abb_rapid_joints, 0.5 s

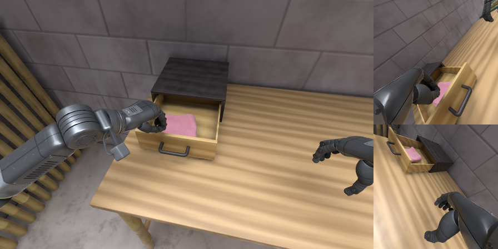R joints 69 85 -61 133 79 -60 22, 377 -278 162, 0 0 -100, 88 48 0, 73, tips 15 3 124, 21 90 125, 4 91 125, -12 91 122, -27 91 109. L joints 26 56 -22 133 49 -55 20, 442 169 158, 35 -23 -91, -75 51 -42, 0, tips 14 -46 123, 18 -54 125, 4 -49 125, -12 -51 122, -28 -53 109. Torso joints 267. Base. Head 11 43. Camera 102 16 557, 67 15 -73, 20 -98 -1
T_ROB_R: MoveAbsJ [68.7,85.0,-61.2,132.5,78.6,-59.7,21.7], vmax, fine, tool0;
T_ROB_R: g_MoveTo 72.5;
T_ROB_R: Set_thumb [14.9,3.0,124.2];
T_ROB_R: Set_index [21.1,90.3,125.3];
T_ROB_R: Set_middle [3.9,90.8,125.0];
T_ROB_R: Set_ring [-12.2,90.9,121.6];
T_ROB_R: Set_little [-26.9,90.6,108.7];
T_ROB_L: MoveAbsJ [26.0,55.9,-22.2,133.4,49.1,-54.6,20.0], vmax, fine, tool0;
T_ROB_L: g_MoveTo 0.0;
T_ROB_L: Set_thumb [13.8,-45.9,123.1];
T_ROB_L: Set_index [17.6,-53.9,125.1];
T_ROB_L: Set_middle [4.2,-49.4,124.8];
T_ROB_L: Set_ring [-12.4,-51.1,121.6];
T_ROB_L: Set_little [-27.6,-53.3,109.3];
Set_torso [266.7];
Set_base [0.0,0.0,0.0];
Set_head [11.4,43.0];

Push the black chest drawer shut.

T_ROB_R: MoveAbsJ [68.8,85.0,-61.2,132.5,78.5,-59.8,21.7], vmax, fine, tool0;
T_ROB_R: g_MoveTo 72.7;
T_ROB_R: Set_thumb [15.0,3.9,124.2];
T_ROB_R: Set_index [21.0,91.1,125.2];
T_ROB_R: Set_middle [4.0,91.0,125.0];
T_ROB_R: Set_ring [-12.1,91.8,121.5];
T_ROB_R: Set_little [-27.2,92.6,108.5];
T_ROB_L: MoveAbsJ [-0.7,47.9,-10.6,143.2,14.1,-50.1,35.4], vmax, fine, tool0;
T_ROB_L: g_MoveTo 0.1;
T_ROB_L: Set_thumb [14.7,-45.6,122.9];
T_ROB_L: Set_index [20.9,-52.1,125.6];
T_ROB_L: Set_middle [3.4,-49.1,124.5];
T_ROB_L: Set_ring [-12.4,-50.9,121.5];
T_ROB_L: Set_little [-27.7,-54.0,109.3];
Set_head [11.3,43.0];
